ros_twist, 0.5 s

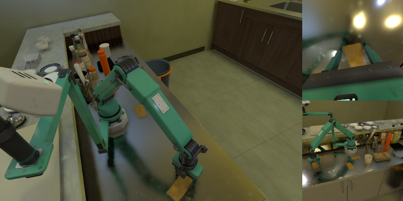R 319 -409 845, 0 0 -100, 64 -77 0, 72. Camera 184 -698 1571, 6 74 -67, 98 -16 -8

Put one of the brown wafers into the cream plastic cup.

twist: {linear: {x: 0.002, y: 0.000, z: -0.017}, angular: {x: 0.00, y: 0.00, z: 0.00}}
gripper: {position: 0.072}
